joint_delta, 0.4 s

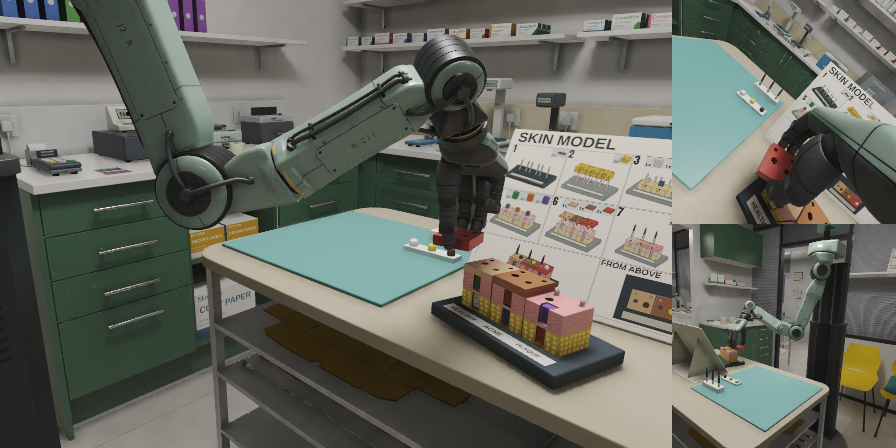R joints 55 13 109 34 -100 -49, 456 -323 131, 2 2 -100, 99 11 2, 51, tips 20 20 149, 30 90 150, 8 90 150, -13 52 68. Torso joints 746. Base. Camera -218 -681 347, 71 65 -27, 67 -74 1

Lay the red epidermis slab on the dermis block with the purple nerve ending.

R569553430456555550485t501512498i499494499m500492498r500500500 B500500500
